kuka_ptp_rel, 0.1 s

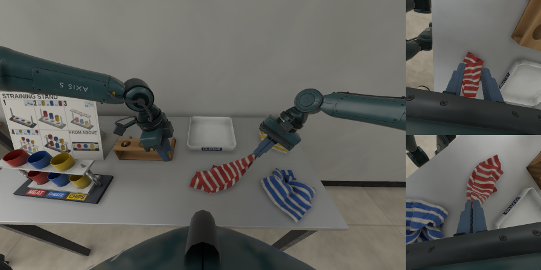R joints 97 54 -110 97 122 -64 60, 450 -189 181, -12 49 -87, 50 78 37, 2. L joints 117 33 -127 108 -69 56 152, 431 115 201, 1 -16 -99, 100 0 1, 31. Torso joints 494. Base. Head 0 43. Camera 112 0 577, 73 0 -68, 0 -100 0

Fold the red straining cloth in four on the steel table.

R: PTP_REL {A1 -1.35, A2 1.54, A3 0.25, A4 -0.63, A5 0.21, A6 0.27, A7 -2.81}
R: GRIP(3.9)
L: PTP_REL {A1 -0.82, A2 -2.31, A3 -0.11, A4 -1.12, A5 -0.47, A6 -0.08, A7 1.27}
